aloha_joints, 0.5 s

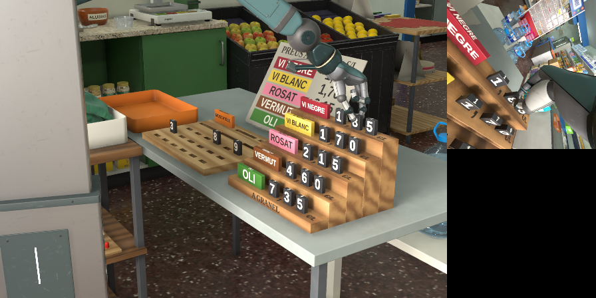R joints 93 59 70 7 -27, 22 -745 987, -28 -16 -95, 32 -95 6, 3, tips 15 34 124, 16 60 125, 7 45 63. Torso joints 746. Base. Camera -1323 -152 1398, 93 -18 -33, -20 -98 -1
[1.620, 1.025, 1.217, 0.129, -0.472, 0.03, 0.015, 0.034, 0.124, 0.016, 0.060, 0.125, 0.007, 0.045, 0.063, 0.746, 0.000, 0.000, 0.000]

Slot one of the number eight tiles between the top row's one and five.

[1.629, 0.902, 1.348, 0.097, -0.494, 0.47, 0.015, 0.005, 0.124, 0.015, 0.087, 0.125, 0.006, 0.043, 0.073, 0.746, 0.000, 0.000, 0.000]
